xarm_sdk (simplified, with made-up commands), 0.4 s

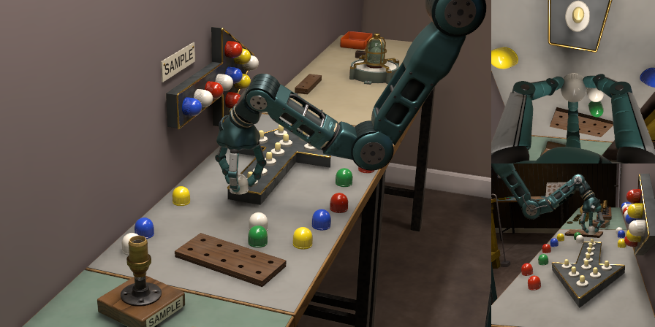R 518 76 86, 0 1 -100, -91 41 0, 34, tips 0 -25 152, 23 13 152, -21 12 152. Base. Camera -32 1691 887, 29 -87 -41, -95 -31 0
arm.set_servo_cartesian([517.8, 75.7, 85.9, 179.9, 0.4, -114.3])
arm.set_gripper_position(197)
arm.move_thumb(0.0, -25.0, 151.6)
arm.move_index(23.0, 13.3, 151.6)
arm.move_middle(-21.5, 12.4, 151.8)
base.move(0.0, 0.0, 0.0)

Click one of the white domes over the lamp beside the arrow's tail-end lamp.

arm.set_servo_cartesian([519.9, -27.2, 108.5, 180.1, -0.2, -131.5])
arm.set_gripper_position(113)
arm.move_thumb(0.0, 5.6, 133.7)
arm.move_index(-15.6, -9.5, 122.2)
arm.move_middle(16.4, -9.9, 122.3)
